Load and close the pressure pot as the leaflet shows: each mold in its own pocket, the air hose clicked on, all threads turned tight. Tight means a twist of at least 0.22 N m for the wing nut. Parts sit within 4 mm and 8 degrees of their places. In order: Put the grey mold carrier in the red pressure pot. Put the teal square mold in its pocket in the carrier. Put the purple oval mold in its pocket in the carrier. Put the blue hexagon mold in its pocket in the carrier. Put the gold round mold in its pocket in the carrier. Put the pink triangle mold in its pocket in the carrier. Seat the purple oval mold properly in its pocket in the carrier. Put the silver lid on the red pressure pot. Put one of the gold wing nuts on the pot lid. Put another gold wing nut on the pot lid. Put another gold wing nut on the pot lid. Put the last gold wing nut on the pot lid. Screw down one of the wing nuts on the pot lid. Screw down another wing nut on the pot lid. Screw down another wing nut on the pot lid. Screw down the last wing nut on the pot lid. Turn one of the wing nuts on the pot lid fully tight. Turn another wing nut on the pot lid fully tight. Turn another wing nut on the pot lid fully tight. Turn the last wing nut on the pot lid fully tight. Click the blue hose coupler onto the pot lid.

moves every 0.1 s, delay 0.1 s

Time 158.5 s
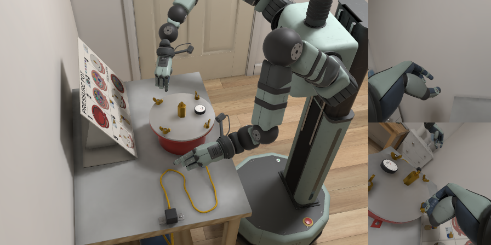C546 R484733515496598480481480404000t517537568i515537603m505536563r491534556e527660601 L501711418418557502542558569013t513479604i513442605m506463562r492466555e564636444

R495507499i499503501
Ri500501500
Ri500501501
hold
hold
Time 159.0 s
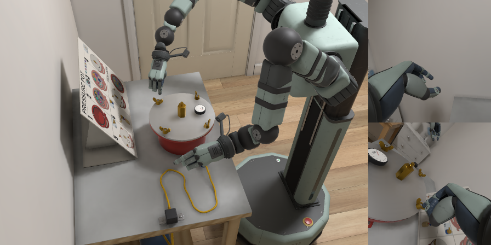C546 R480736514494598480477479405000t517537568i515538604m505536563r491534556e525662598 L501711418418557502542558569013t513479604i513442605m506463562r492466555e564636444

hold
Ri500501500
hold
R502499501
Ri500499500
Ri500498500
Ri500499500
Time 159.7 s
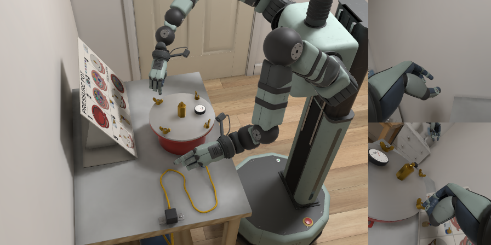C546 R481736515494598480477479405000t518537568i515540604m505536563r491534556e526662599 L501711418418557502542558569013t513479604i513442605m506463562r492466555e564636444

R501503500i500501500
R501509500499500500500
R502514500
R501514500
R503510499i499501501
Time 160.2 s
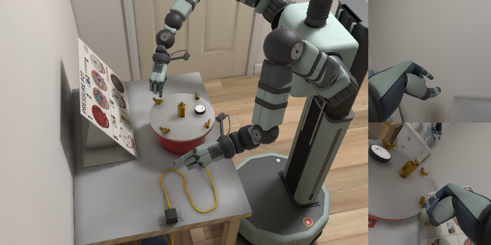C546 R481740514494598479477479405000t518537568i515538604m505536563r491534556e525664598 L501711418418557502542558569013t513479604i513442605m506463562r492466555e564636444

R507504496
R508500490
R506499483
R498500482
R489500484
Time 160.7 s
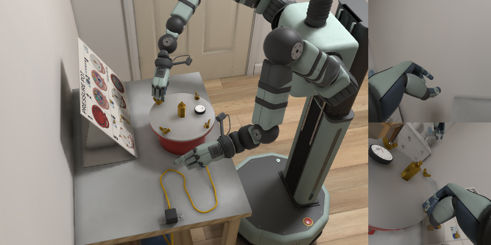C546 R483742510494598479477479405000t518537568i515537603m505536563r491534556e524665596 L501711418418557502542558569013t513479604i513442605m506463562r492466555e564636444

R481500492
R478500503i499504502
R483500514
R490499522500501500500i499504501e502505511
R502499524i500501500
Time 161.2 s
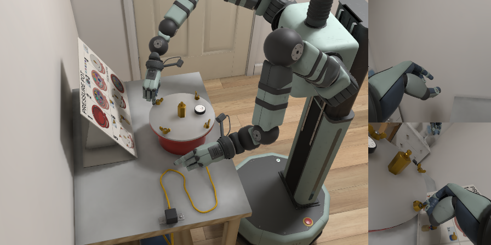C546 R475742509495598479477479405000t518537568i514541605m505536563r491534556e521667591 L501711417418557502542558570013t513479604i513442605m506463562r492466555e564636444

R513500521
R521500512
R525500501
R521500489
R513500480
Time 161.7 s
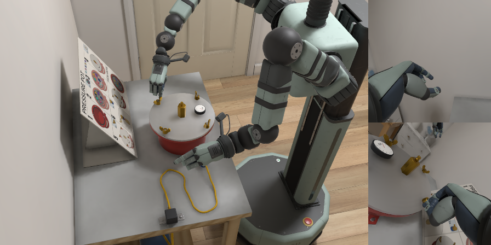C546 R482742515494598479476479405000t518537568i515539604m505536563r491534556e525665599 L501711418418557502542558569013t513479604i513442605m506463562r492466555e564636444

R501500477i500502501
R490499480
R482499488i499503501
R478500499
R480500510i499505502
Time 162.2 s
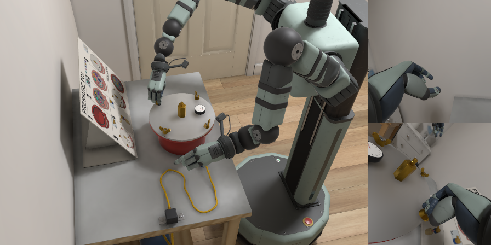C546 R479742506495598479476479405000t517537568i515537604m505536563r491534556e522666591 L501711418418557502542558569013t513479604i513442605m506463562r492466555e564636444

R487499520i499505502
R498499524
R509500523
R518500516i499500500e507499518
R524500505i500498500e505499512
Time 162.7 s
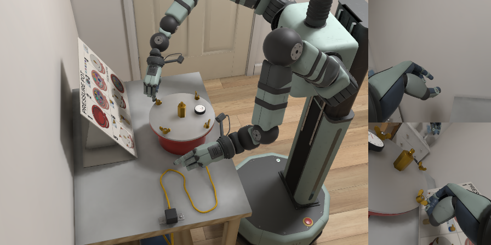C546 R476742515494598479476478405000t518537568i513547606m505536563r491534556e523666595 L501711417418557502542558569013t513479604i513442605m506463562r492466555e564636444

R523500494i500497499e502499504
R520500482i501496499
R508500477i501495499
R496500476
R485500484i500498499
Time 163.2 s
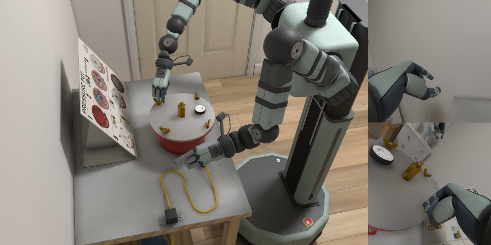C546 R483742510495598479476479405000t518537568i515539604m505536563r491534556e523665596 L502711418418557502542558569013t513479604i513442605m506463562r492466555e564636444

R478500495i500501500
R479500506i500501500
R484499517
R494499523i499502501
R505499525i499502501
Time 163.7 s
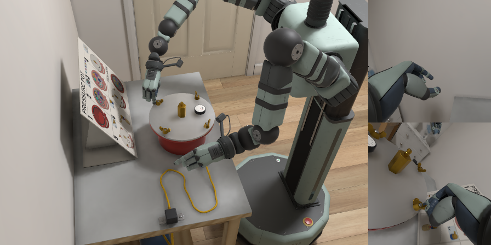C546 R474742510495598479476479405000t517537568i515538604m505536563r491534556e521667591 L501711417418557502542558570013t513479604i513442605m506463562r492466555e564636444

R516500519i499503501
R522500510
R523500498i500498499
R520501488
R512501480
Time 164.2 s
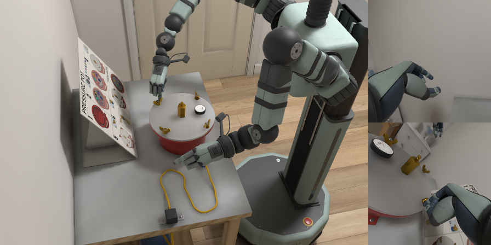C546 R481742515494598479476478405000t518537568i514541605m505536563r491534556e524665598 L501711418418557502542558569013t513479604i513442605m506463562r492466555e564636444

R501501477i499502501
R490500481
R481500490i499502501
R479500501i500501500e495509492
R482500513i499502501e498508501
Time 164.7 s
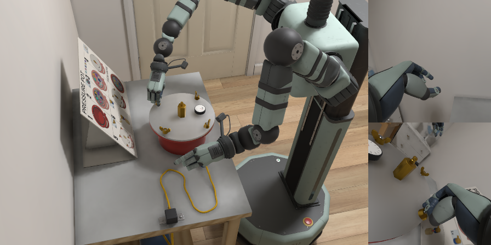C546 R478743506495598479476479405000t518537568i515539604m505536563r491534556e522666591 L501711417418557502542558569013t513479604i513442605m506463562r492466555e564636444

R489499521i499502501e502505510
R500499525i499502501
R512500521
R521500513i500497499
R524500502i500497499
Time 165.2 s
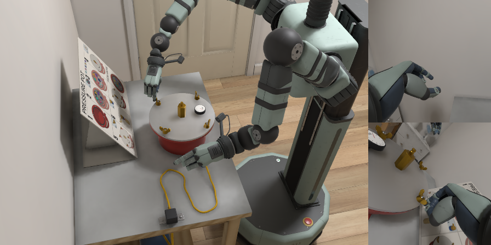C546 R476743515494598479476478405000t518537568i514545606m505536563r491534556e523667596 L501711418418557502542558569013t513479604i513442605m506463562r492466555e564636444

R522500490
R515500483i500497499
R505500480
R498501483i500499500
R494501489i500499500
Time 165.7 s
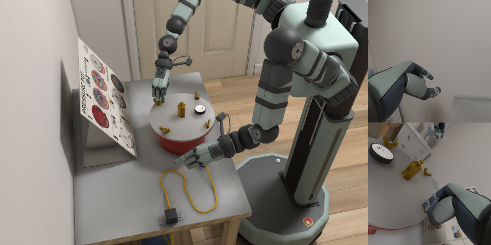C546 R483743510494598479476479405000t518537568i515538604m505536563r491534556e523665596 L501711418418557502542558569013t513479604i513442605m506463562r492466555e564636444

R494500494i500502501
Ri499502501
Ri499506502
Ri499507502
Ri498508503
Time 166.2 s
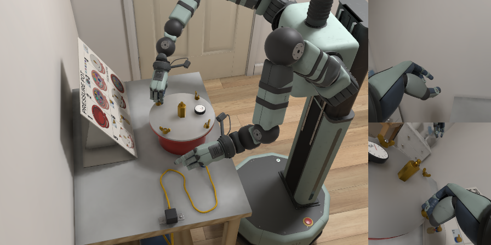C546 R481743508495598479476479405000t517536568i515534602m505536563r491534556e522666593 L502711418418557502542558569013t513479604i513442605m506463562r492466555e564636444

Ri498508503
R499495499i498509503
R500486499i498510503
R503478489500502501500i498508503
R507476472500505501500
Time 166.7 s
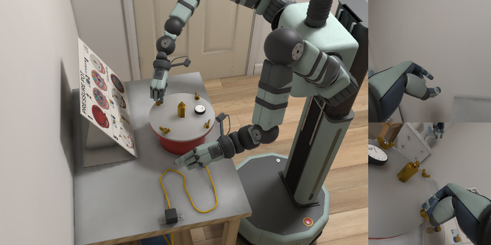C546 R482740508495598480476479405000t517537568i515536603m505536563r491534556e523665593 L501711418418557502542558569013t513479604i513442605m506463562r492466555e564636444

R511482457500507501500i498510503
R514490450500508500500i500501500e493496465
R513493452500508500500i500498499
R511494459500507500500i501496499
R508498470500506500500i501496499
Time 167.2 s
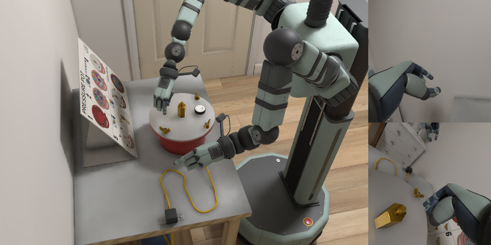C546 R487734486492598481464479409000t518537568i514542605m505536563r491534556e521660580 L501711417418557502542558570013t513479604i513442605m506463562r492466555e564636444

R506505481i500498500
R503508492
R501505498
hold
hold
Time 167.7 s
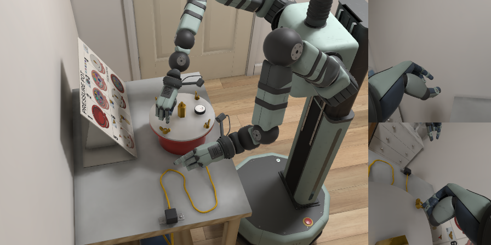C546 R489736478492598481461479411000t518537568i515539604m505536563r491534556e520661570 L501711417418557502542558569013t513479604i513442605m506463562r492466555e564636444

hold
hold
R501505502500501501500
R501512502
R502515501
R502513500
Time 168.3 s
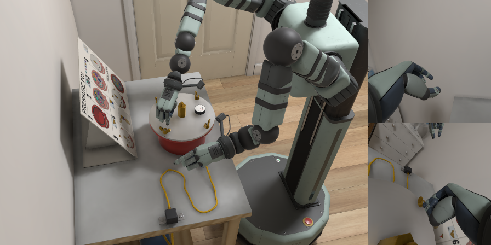C546 R489739479490598481460479411000t518537568i515539604m505536563r491534556e520662570 L501711418418557502542558569013t513479604i513442605m506463562r492466555e564636444

R505507498
R507502495
R507499488
R504499482
R494499482
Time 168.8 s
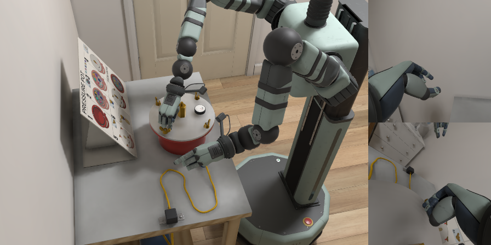C546 R491742475490598481460479411000t518537568i515538604m505536563r491534556e520664567 L501711418418557502542558569013t513479604i513442605m506463562r492466555e564636444

R485500487i500502501
R478500498i500502501
R478500509
R486500519i499504501e497506515
R495500525i499504501e498502522
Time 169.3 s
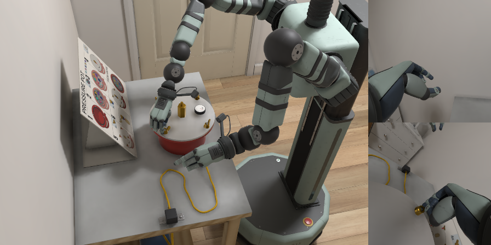C546 R483742472491598481460479411000t517537568i515539604m505536563r491534556e519666562 L502711417418557503542558570013t513479604i513442605m506463562r492466555e564636444

R507500525i499503501
R517499519
R523500507i499502501
R523500496i500499500
R518500485
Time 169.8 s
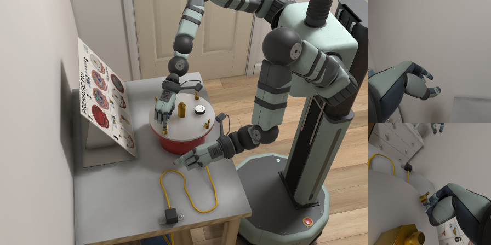C546 R488742480490598481460479411000t518537568i514544606m505536563r491534556e519665571 L501711418418557502542558569013t513479604i513442605m506463562r492466555e563636445

R510500478i500497499
R497500477i500498499
R487500482i500499500
R480500493
R478500505i499503501
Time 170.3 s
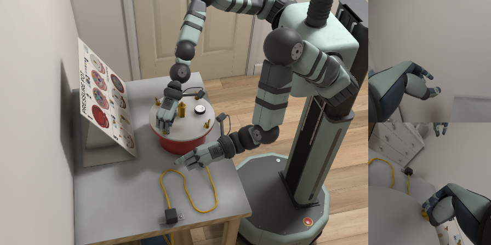C546 R488742471491598481460479411000t518537568i515537603m505536563r491534556e519665563 L502711417418557502542558569013t513479604i513442605m506463562r492466555e563636444

R483500516
R490500523i499504501
R502499524i499502501
R513499521i499503501
R521499511e500499513
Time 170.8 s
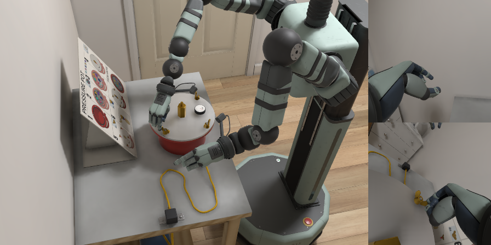C546 R483742478491598481460479411000t518537568i514545606m505536563r491534556e519666567 L501711417418557502542558569013t513479604i513442605m506463562r492466555e563636444

R524500500i500498499e500500505
R520500489i500496499
R514500480i501495499
R503500476i501496499
R492500479i501495499
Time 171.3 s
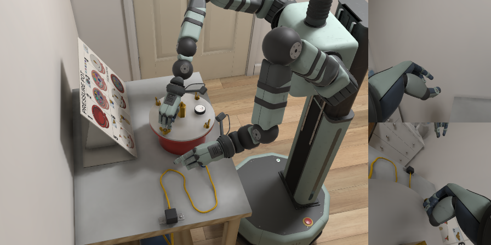C546 R491742475490598481460479411000t518537568i514541605m505536563r491534556e519665568 L501711418418557502542558569013t513479604i513442605m506463562r492466555e563636445

R482500488i500497499
R478500499
R480500512i499502501
R486499521i499503501
R497499525i500501500
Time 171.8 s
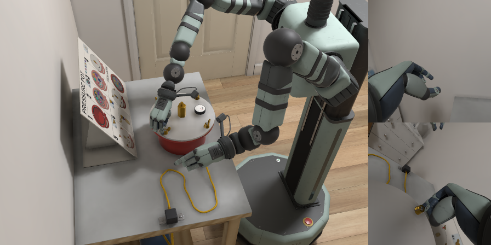C546 R483742473491598481460479411000t517537568i515538604m505536563r491534556e519667563 L502711417418557502542558570013t513479604i513442605m506463562r492466555e563636444

R510499523i500501500
R519500516
R524500505
R522500492
R516500482
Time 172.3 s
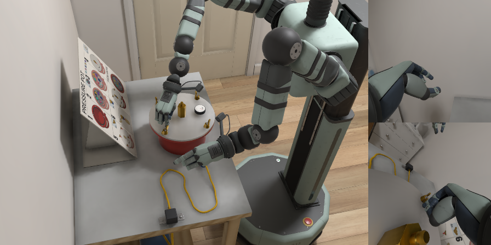C546 R489742480490598481460479411000t517537568i515538604m505536563r491534556e519664570 L501711418418557502542558569013t513479604i513442605m506463562r492466555e563636445

R505499477i499501501e499507482
R494499478i499502501
R484499486i499502501
R478500496i499505502
R479500508i499506502
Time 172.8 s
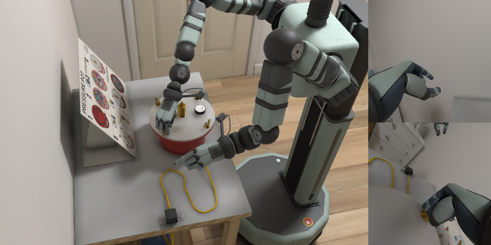C546 R488743471491598481460479411000t517537568i515536603m505536563r491534556e519666563 L502711417418557502542558569013t513479604i513442605m506463562r492466555e564636444

R483500518
R494500524i499505501
R505499525i499504501
R516499519
R522500510i500501500
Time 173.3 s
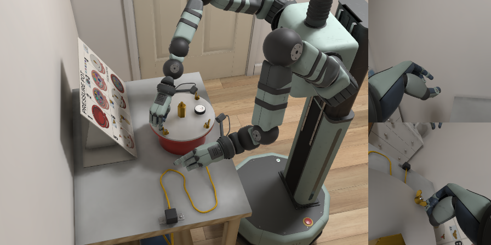C546 R484742479490598481460479411000t518537568i514543605m505536563r491534556e519666568 L501711417418557502542558569013t513479604i513442605m506463562r492466555e564636444

R523500497
R519500487
R510500481i500501500
R501500481
R495500486i499502501
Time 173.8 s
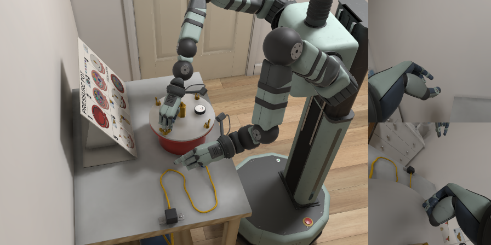C546 R491743475490598481460479411000t518537568i515539604m505536563r491534556e519664567 L501711418418557502542558569013t513479604i513442605m506463562r492466555e563636444

R493499492
hold
Ri499506502
Ri498508503
Ri498510503
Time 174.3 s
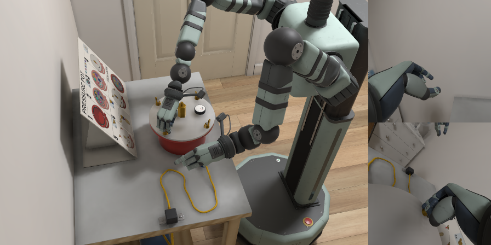C546 R490743472491598481460479411000t517537568i515535602m505536563r491534556e519666563 L502711418418557502542558569013t513479604i513442605m506463562r492466555e564636444

Ri498511504
Ri498509503 Lt500503501i500495501m499500504
Lt500513502i501486502m499498518
Ri498510503 Lt500524501i504476501m498479536
Ri498511503 Lt500527498i504477499m500459537
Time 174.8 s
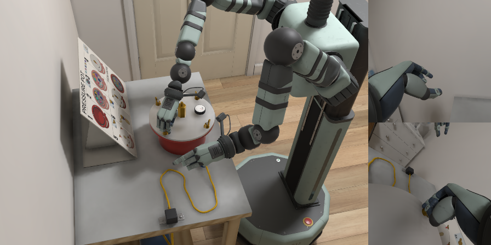C546 R490743472491598481460479411000t517537568i515536603m505536563r491534556e519666563 L502711418418557502542558569026t512486606i513433607m505463574r492466555e564636444

Ri498512504 Lt500520497i505483497m501451524
Li504491497m502468507
Ri498512503 Lm501483501
Ri497514504
Lm500496500
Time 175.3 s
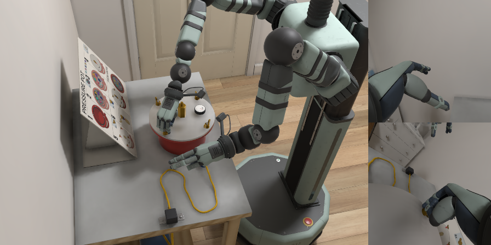C546 R490743472491598481460479411000t518537568i515537603m505536563r491534556e519666563 L502711418418557502542558569081t512510603i519414605m505413606r492466555e564636444

Ri497514504
R497498499 L501501501500501499500t500494501i501500500m500501499
R497489500499501501500i497513503 L498504511499505495500t500490501i500504500m500505500
R493477502498502501500e501494508 L494508523498509490500t500488501i500507500m500509500
R477467508495505502500e501493515 L490512537497515484500t500489500i500508499m500510500
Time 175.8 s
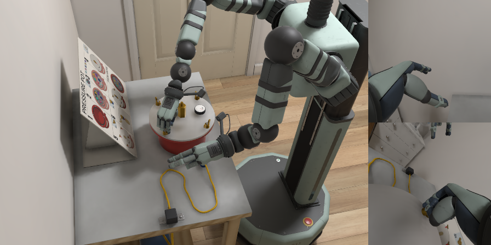C546 R490741473491598481460479411000t518537568i515539604m505536563r491534556e520665564 L501712421421561506548557567075t513503604i520418606m505413605r492466555e564635445

R461466516492508503500i497514503 L489514546495519479500t500489500m500511500
R458477528490510503500i500499500 L488515549493521477500t500489500i500506499m500511500
R458484538489511505500i501494499 L488515548492521477500t500488500i500507500m500511500
R464492547488512506500i501493498 L488514546490521477500t500493500i500510500m500511500
R471496552487513506500 L488514545489522478500t500496500i500511500m500511500e496502532
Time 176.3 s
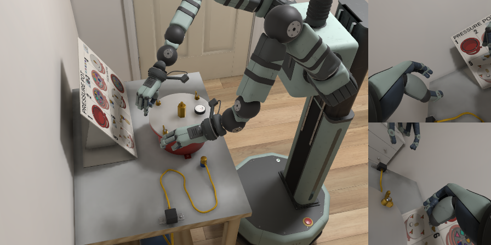C546 R470728484481593468449463423000t518537568i514543605m505536563r491534556e520664576 L495721444454586520585537538044t513486604i520429605m505431605r492466555e565630459

R477499556488513506500 L488515547487522479500t500497500i500510500m500505500e496504521
R481499557488513507500 L488517550486522481500i500505500m500505500e494506512
R487499557488513508500 L487518550486520483500t500497500i500503500e491508508
R493500559488513508500 L489519546487518485500t500499500m500501500e487512505
R499500560489513509500 L493518532491512490500t501494499i500504499m500503499r500500499e487514500
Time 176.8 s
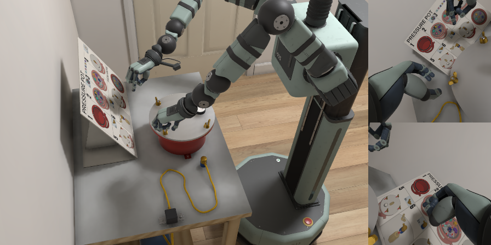C546 R458727513462581455439441447000t518537568i514540605m505536563r491534556e524672601 L489731469493599507600507497030t513482604i520440605m505440605r492466555e563631470

R505500559490513509500 L497517516495507495500t500498500i500501500m500501500r500500501e488513495
R514499557490513509500 L500511505t500496500i500502500m500503500r500499500e491509494
R521497553491512509500 Lt500501500i500499500m500499500r500500501
R526497546492511509500 Lt500501500i500499500m500499500
R527497538493509508500
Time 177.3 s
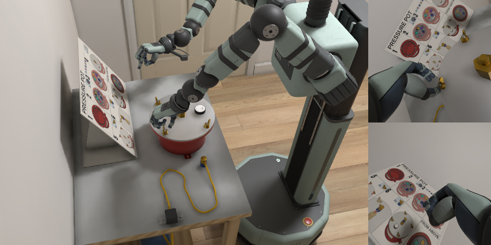C546 R462727543440565453440425473000t518537568i514540605m505536563r491534556e537682623 L487737475500600501599500488025t513479604i520442605m505442605r492466556e559636469

R524497527495506506500
R518497516497504504500
R510499507 L501500498
hold
hold
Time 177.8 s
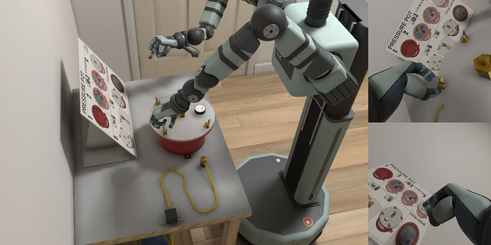C546 R471726554431557455444419483000t518537568i514540605m505536563r491534556e547687631 L487737475500600501599500488026t513480604i520441605m505441605r492466556e558636469

hold
hold
R502498499
L501502500500501500500
L501508500500504500500
L501513500500505500500
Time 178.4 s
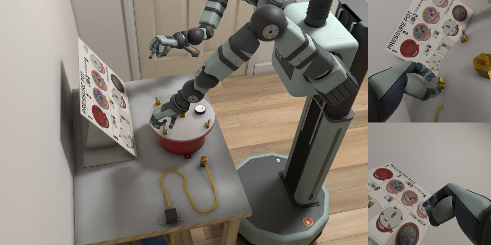C546 R471726554432557455444419483000t518537568i514540605m505536563r491534556e547687631 L487738475500600501599500487026t513480604i520441605m505441605r492466556e558636469

L501516499500504500500
L501512499
L501506500
hold
hold
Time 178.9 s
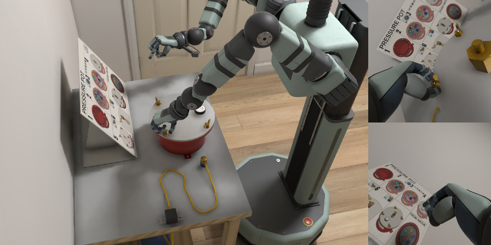C546 R471726554432557455444419483000t518537568i514540605m505536563r491534556e547687631 L487743476500600500598500482026t513480604i520441605m505441605r492466556e555640468

hold
L501499499500507501500t500497500i500503500m500503500
L501499499500515501500t500496500i500504500m500505500
L501500498500519500500t500496500i500504500
L502500499500519500500t500496500i500504500m500505500
